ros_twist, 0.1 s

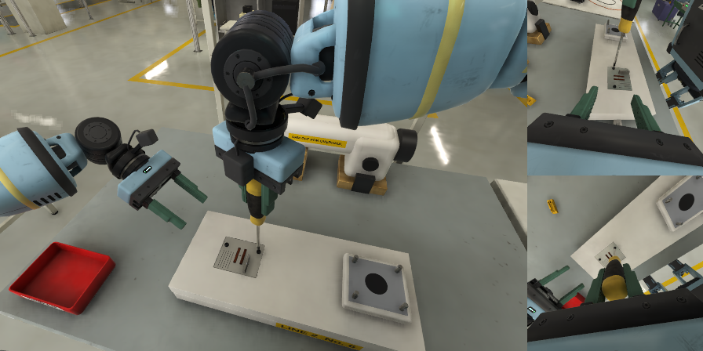R 405 42 233, 1 1 -100, -55 -83 -1, 29. L 447 182 137, -28 -80 -53, -95 32 1, 60. Base. Head 6 45. Camera 163 8 527, 71 7 -70, 10 -99 0

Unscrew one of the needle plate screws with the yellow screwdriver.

right_twist: {linear: {x: 0.000, y: 0.000, z: 0.000}, angular: {x: 0.00, y: 0.04, z: -0.23}}
right_gripper: {position: 0.000}
left_twist: {linear: {x: 0.000, y: 0.000, z: 0.000}, angular: {x: 0.00, y: 0.00, z: 0.00}}
left_gripper: {position: 0.060}
cmd_vel: {linear: {x: 0.000, y: 0.000}, angular: {z: 0.00}}
head: {pan: 0.00, tilt: 0.00}
